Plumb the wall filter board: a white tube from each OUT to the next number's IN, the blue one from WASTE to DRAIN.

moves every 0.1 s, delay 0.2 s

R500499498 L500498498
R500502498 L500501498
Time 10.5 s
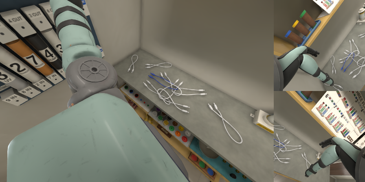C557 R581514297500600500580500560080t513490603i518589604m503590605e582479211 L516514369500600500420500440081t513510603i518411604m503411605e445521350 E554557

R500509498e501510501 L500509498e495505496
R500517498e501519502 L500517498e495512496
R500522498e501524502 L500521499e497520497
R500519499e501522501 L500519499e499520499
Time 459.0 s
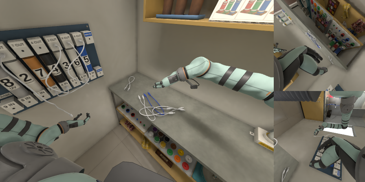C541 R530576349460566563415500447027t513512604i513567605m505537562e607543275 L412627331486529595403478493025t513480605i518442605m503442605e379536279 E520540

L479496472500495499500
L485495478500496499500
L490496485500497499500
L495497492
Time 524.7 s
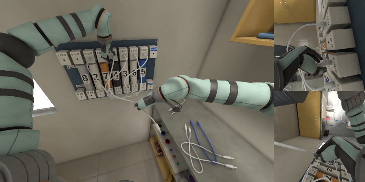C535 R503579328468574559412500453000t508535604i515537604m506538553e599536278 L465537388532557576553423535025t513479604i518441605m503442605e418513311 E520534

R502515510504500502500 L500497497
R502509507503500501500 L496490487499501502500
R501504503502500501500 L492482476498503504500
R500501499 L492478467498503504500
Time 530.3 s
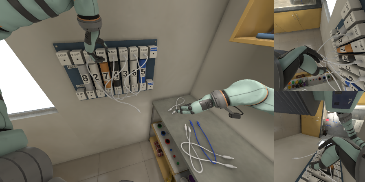C535 R552575322466567565411500453034t513507605i513571606m506536562e629544247 L467524351531563571561429537025t513480605i518442605m503442605e409504298 E520534

hold
hold
hold
hold
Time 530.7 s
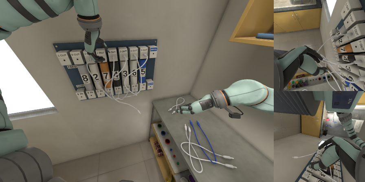C535 R552575322466567565411500453034t513507605i513571606m506536562e629544247 L467524351531563571561429537025t513480605i518442605m503442605e409504298 E520534

hold
hold
hold
hold
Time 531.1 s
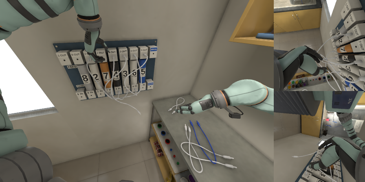C535 R552575322466567565411500453034t513507605i513571606m506536562e629544247 L467524351531563571561429537025t513480605i518442605m503442605e409504298 E520534

hold
hold
hold
hold
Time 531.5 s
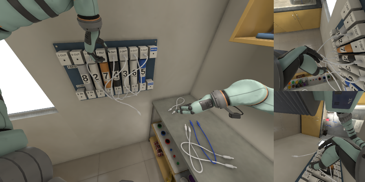C535 R552575322466567565411500453034t513507605i513571606m506536562e629544247 L467524351531563571561429537025t513480605i518442605m503442605e409504298 E520534

hold
hold
hold
hold
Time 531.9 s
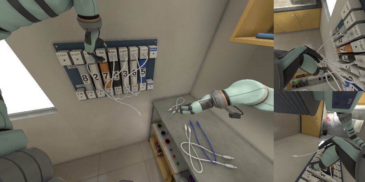C535 R552575322466567565411500453034t513507605i513571606m506536562e629544247 L467524351531563571561429537025t513480605i518442605m503442605e409504298 E520534

hold
hold
hold
hold
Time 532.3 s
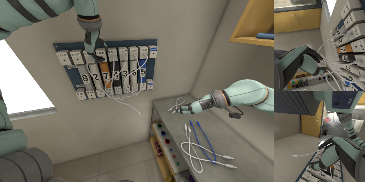C535 R552575322466567565411500453034t513507605i513571606m506536562e629544247 L467524351531563571561429537025t513480605i518442605m503442605e409504298 E520534

hold
hold
hold
B500500499
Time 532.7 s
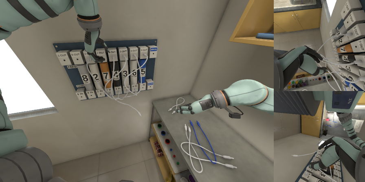C535 R552575322466567565411500453034t513507605i513571606m506536562e629544247 L467524351531563571561429537025t513480605i518442605m503442605e409504298 E520534

B498498490
B496495478
B495494473
B496496480
hold
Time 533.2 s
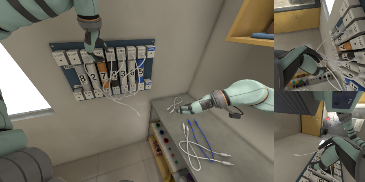C536 R552575322466568565411500453034t513507605i513571606m506536562e629544246 L467524351531564571561429537025t513480605i518442605m503442605e410504297 E520534

L498499500500501500500
hold
hold
hold
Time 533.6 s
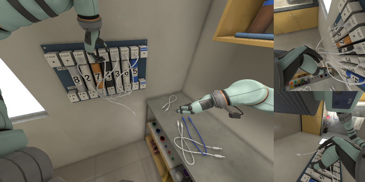C535 R552575322465567566411500453034t513507605i513571606m506536562e628544248 L467523351531563571561430536025t513480605i518442605m503442605e408504299 E520534

hold
hold
L501498497
R500499499
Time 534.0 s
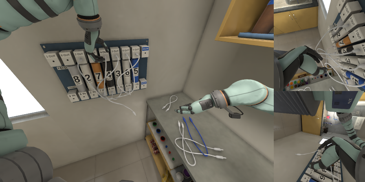C535 R552575322466568565411500453034t513507605i513571606m506536562e629544246 L467524351532564570561430536025t513480605i518442605m503442605e409504297 E520534

hold
L500509498497498495500
L503525493492494487500
L504537490489491481500
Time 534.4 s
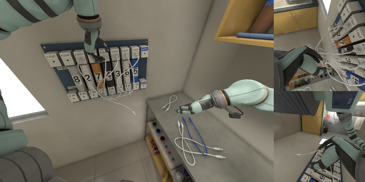C535 R552575322466567565411500453034t513507605i513571606m506536562e628544247 L467524351532564570561430536025t513480605i518442605m503442605e408504298 E520534

L504540489487490479500
L504540488487490478500
L504540488487490478500
L505541489487490479500
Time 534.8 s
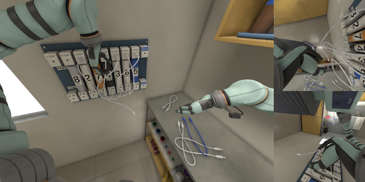C535 R552575322466567565411500453034t513507605i513571606m506536562e629544247 L469539347540565565537424553025t513480605i518442605m503442605e402514299 E520534

L505541489487490479500
L505541489487490478500
L505541489487490478500
L505541488487490479500
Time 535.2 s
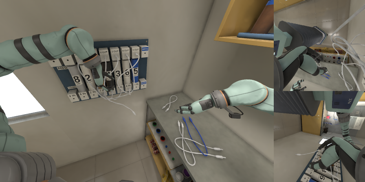C535 R552575322466567565411500453034t513507605i513571606m506536562e629544247 L472557343550562560503429570025t513480605i518442605m503442605e393524295 E520534

L505541488487490479500
L506541488487490478500
L506541489488491478500
L505541489488491479500
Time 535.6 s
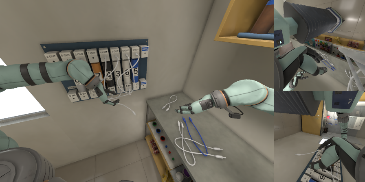C535 R552575322466567565411500453034t513507605i513571606m506536562e629544247 L475576339560555557470449581025t513480605i518442605m503442605e386529288 E520534

L505542488487490479500
L505542488487489479500
L505542489488490480500e504525517
L505542490488490480500
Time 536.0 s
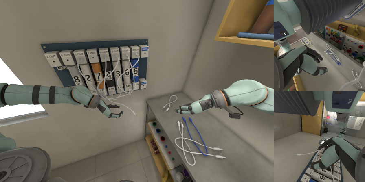C535 R552575322466567565411500453034t513507605i513571606m506536562e629544247 L478594334569545557446479582025t513480605i518442605m503442605e385535289 E520534

L506541492488489479500
L505537498489490481500
L503531507492492485500
L503524516494494489500
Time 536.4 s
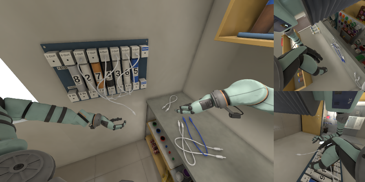C535 R552575322466567565411500454034t513507605i513571606m506536562e629544247 L480613330572534561433514572025t513480605i518442605m503442605e386549296 E520534

L502516526496496492500
L501510536497497496500
L500505545e519508519
L502503545
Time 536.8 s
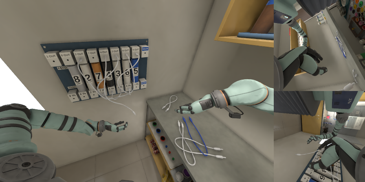C535 R552575322466567565411500454034t513507605i513571606m506536562e629544247 L481625338572527564431534564025t513480605i518442605m503442605e391565301 E520534

L508503540
L512504531
R500498498 L515504521
L514502513
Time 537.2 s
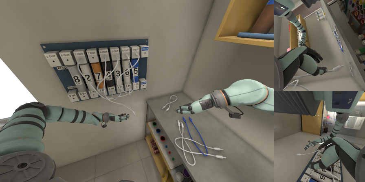C535 R552575322466567565411500454034t513507605i513571606m506536562e629544246 L482628357572527564431536562025t513480605i518442605m503442605e400570309 E520534

L509500506
L504499502501500500500
L502499501
hold
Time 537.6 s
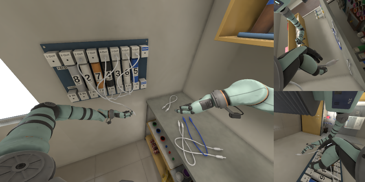C535 R552575322466567565411500453034t513507605i513571606m506536562e629544246 L488630364571527564430536562025t513480605i518442605m503442605e405573312 E520534

hold
hold
L503500502
L506501504499500500500
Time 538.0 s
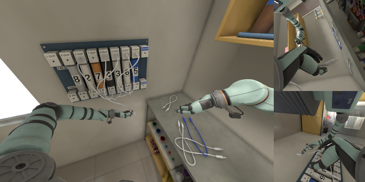C535 R552575322466567565411500453034t513507605i513571606m506536562e629544246 L488630365572526565430535563025t513480605i518442605m503442605e406574313 E520534

L507502505
L507502505
L504500503
hold
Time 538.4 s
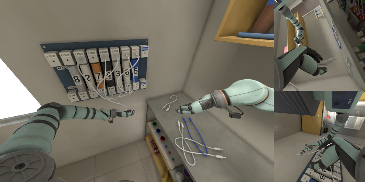C535 R552575322466567565411500453034t513507605i513571606m506536562e629544246 L491632367572527564431536562025t513480605i518442605m503442605e409575314 E520534

hold
Lt500497500i500503500m500502500
Lt500494500i500505500m500505500
Li500506500
Lt500495500i500506500m500505500
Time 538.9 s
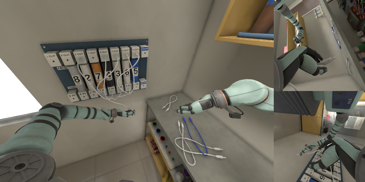C535 R552575322466567565411500453034t513507605i513571606m506536562e629544246 L491632367572527564431536562022t513478605i518444605m503443605e410576315 E520534

Lt500495500i500506500m500505500
Lt500495500i500506500m500505500
Lt500495500i500506500m500505500
Lt500500499i500501499m500505500
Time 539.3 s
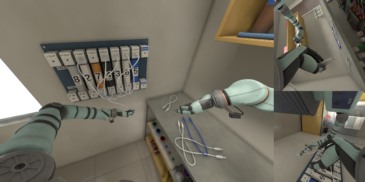C535 R552575322466567565411500453034t513507605i513571606m506536562e629544246 L491632367572527564430536562010t513472605i518450606m503449605e410576315 E520534

Lm500505500
Lt500500499m500505500
Lt501494499i500505499m500500499
Lt501490498i499508498m500500499
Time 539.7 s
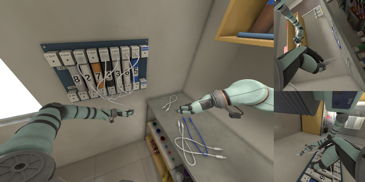C535 R552575322466567565411500453034t513507605i513571606m506536562e629544246 L491632367572527564430536562007t512473604i518451605m503455605e410576315 E520534

Lt501490498i499508498
hold
Lt501491497i500508497
Lt502490497m500501499
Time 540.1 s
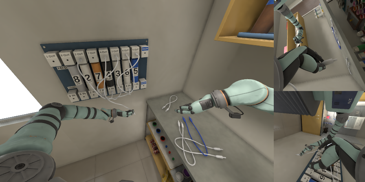C535 R552575322466567565411500453034t513507605i513571606m506536562e629544246 L491632367572527564430536562004t512470604i518452606m503455605e410576315 E520534

Li499509497
hold
Lt502490497i499509497
L502497500506500501500t502489497m500502500
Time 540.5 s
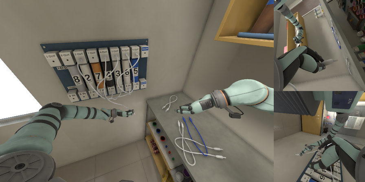C535 R552575322466567565411500453034t513507605i513571606m506536562e629544246 L491632367572527564430536562003t512470604i518452606m503456604e410576315 E520534

L505494503516501503500
L507492505523501504500t502488496i499510496
L508491505525501505500m500502499e504500502
L508491506525501506500t502487496i499511497
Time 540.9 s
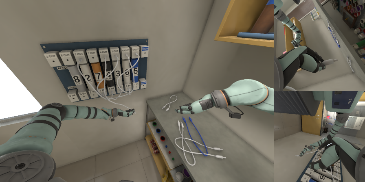C535 R552575322466567565411500453034t513507605i513571606m506536562e629544246 L493630369572519567430523568003t512470605i518452606m503456605e410576315 E520534

L507492506525501506500m501502499
L507492505525500505500t502486495i500512496
L508491505524499504500m500503499
L508491506523497503500t502485495i499512495
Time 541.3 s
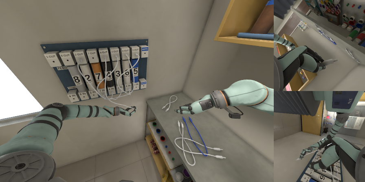C535 R552575322466567565411500453034t513507605i513571606m506536562e629544246 L496627372572498570431490571003t512470605i518453607m504456605e411577315 E520534

L508491506523494503500i498512495
L509491506522492502500t503484494
L509491506520491500500t503482493i498513494m501504498
L510491505519489498500t503481493i498515494e505523491
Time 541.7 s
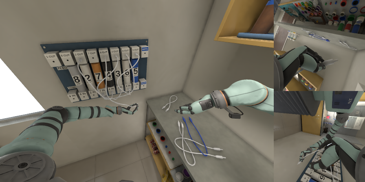C535 R552575322466567565411500453034t513507605i513571606m506536562e629544246 L500623375568477569428462558002t511470605i518453606m503457605e411580314 E520534

L510491505519487497500t503480493
L510491506518485496500
L511491506517483494500
L511491506517482493500i502515494m500503498
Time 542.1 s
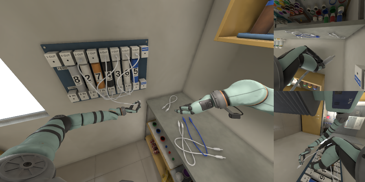C535 R552575322466567565411500453034t513507605i513571606m506536562e629544246 L504619379555454570419451531000t512467604i515454606m504459604e413591310 E520534

L510491507517481492500
L508490509517483493500
L505487513517487496500
L501485517515492498500
